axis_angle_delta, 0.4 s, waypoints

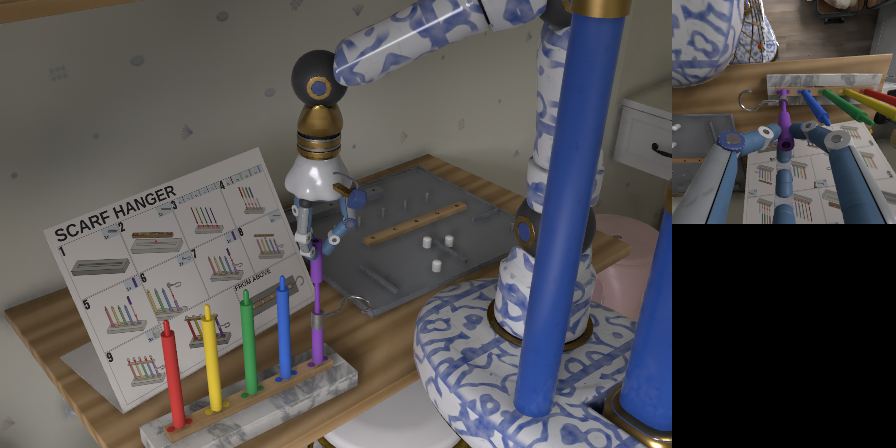R 256 280 256, 1 2 -100, 51 86 2, 12, tips 0 -12 146, 13 8 146, -12 7 146. Base. Camera -531 822 834, 70 -51 -49, -59 -81 0

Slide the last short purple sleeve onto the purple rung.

position: 0.0 0.0 -5.1; rotation: 0.91 -0.29 0.28 0.1; gripper: 0.0; thumb: 0.0 0.9 -0.4; index: -1.1 -0.8 -0.7; middle: 0.9 -0.4 -0.4
base: 0.0 0.0 0.0
